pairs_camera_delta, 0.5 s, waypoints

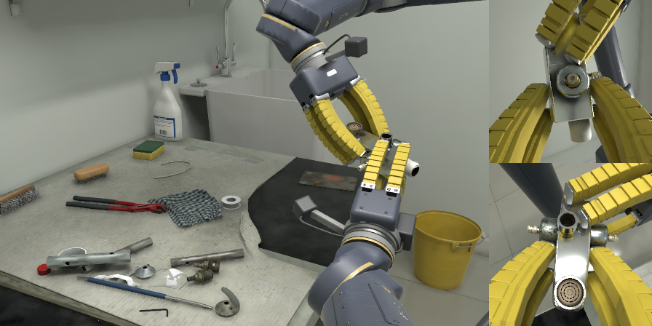R 189 -20 698, 50 86 -12, -82 42 -39, 30. L 216 0 662, 39 -63 67, -13 -76 -64, 38. Camera 493, 1 -93 -36

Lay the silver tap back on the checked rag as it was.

R: position x=+0 y=+0 z=+0 grip=-28 | L: position x=+0 y=-1 z=+0 rotation rx=+0.3 ry=-0.1 rz=+0.1 grip=-10
